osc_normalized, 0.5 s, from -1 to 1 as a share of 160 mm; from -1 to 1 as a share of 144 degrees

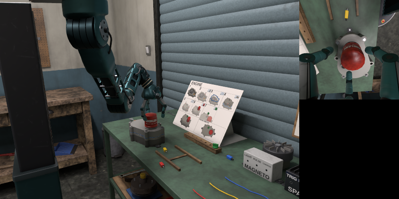R 434 296 149, 1 0 -100, -80 60 -1, 92, tips 0 -54 152, 47 27 152, -47 27 152. Base. Camera -97 -761 520, 43 87 -24, 89 -45 -5

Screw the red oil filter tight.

[0.093, 0.215, 0.001, 0.003, 0.001, 0.001, -0.13, 0.000, 0.000, 0.000, -0.013, -0.007, 0.006, 0.000, 0.000, 0.000, 0.000, 0.000, 0.000]
